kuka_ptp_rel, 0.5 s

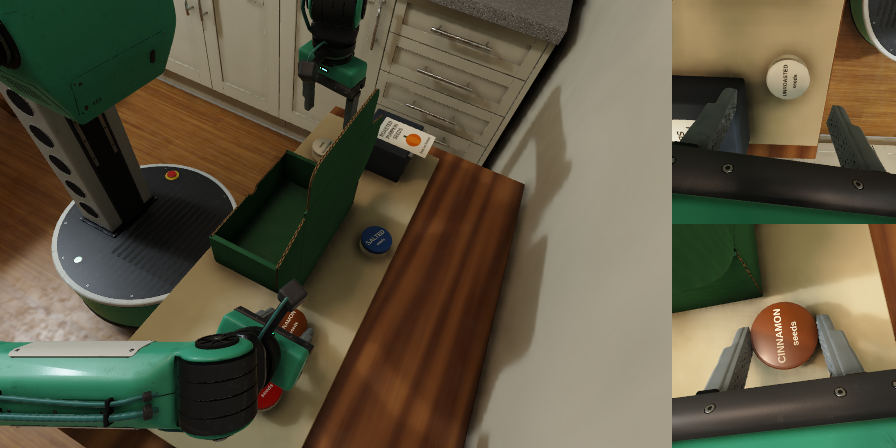R joints 60 47 -50 81 103 -85 -63, 665 -271 37, 0 64 -76, 100 -1 0, 56. L joints 98 30 -86 105 -83 100 -24, 540 96 136, 2 7 -100, -99 16 0, 80. Torso joints 451. Base. Camera 759 -458 578, -17 58 -80, 89 43 13

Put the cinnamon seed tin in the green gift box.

R: PTP_REL {A1 -1.52, A2 14.81, A3 2.46, A4 26.61, A5 -8.16, A6 13.96, A7 40.20}
R: GRIP(52.7)
L: PTP_REL {A1 0.38, A2 0.57, A3 -1.71, A4 -13.40, A5 0.36, A6 0.21, A7 22.51}
SET_torso({t1 1.0})
